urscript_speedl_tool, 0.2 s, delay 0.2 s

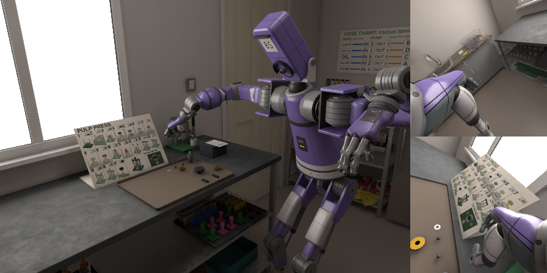R -178 482 1523, 0 100 0, -100 0 -3, 17, tips 17 24 107, 17 70 108, 6 43 74, -10 40 66. L 370 289 686, 0 100 0, 84 0 55, 96, tips 15 12 123, 21 -106 124, 4 -106 125, -13 -107 122. Base. Camera 611, -1 29 96, 100 3 0

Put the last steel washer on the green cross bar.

speedl(in_tool([0.160, 0.063, 0.099, -0.03, 0.00, -0.42]), a=5) # right
rq_move(210) # right
set_thumb([0.000, 0.000, 0.000]) # right
set_index([0.000, 0.000, 0.000]) # right
set_middle([0.000, 0.000, 0.000]) # right
set_ring([0.000, 0.000, 0.000]) # right
speedl(in_tool([0.000, 0.000, 0.000, 0.00, 0.00, 0.00]), a=5) # left
rq_move(0) # left
set_thumb([0.000, 0.000, 0.000]) # left
set_index([0.000, 0.000, 0.000]) # left
set_middle([0.000, 0.000, 0.000]) # left
set_ring([0.000, 0.000, 0.000]) # left
set_base([0.000, 0.000, 0.00])
